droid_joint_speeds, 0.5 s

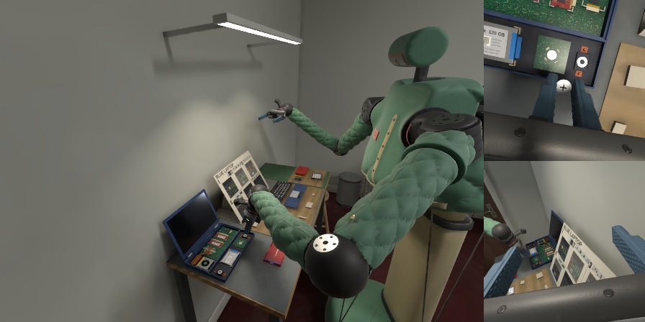R joints 0 49 26 124 -74 59 -35, 636 -442 474, 62 77 -14, 78 -63 2, 110. L joints 70 44 -96 113 -126 68 57, 711 126 84, 28 -9 -96, -33 -94 -1, 18. Torso joints 799. Base. Camera 584 939 771, 15 -91 -38, -99 -14 -6

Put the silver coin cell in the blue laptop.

[0.00, 0.00, 0.00, 0.00, 0.00, 0.00, 0.00, 0.00, -0.08, -0.06, 0.01, -0.24, 0.01, -0.12, -0.15, 0.90, 0.000, 0.000, 0.000, 0.000]
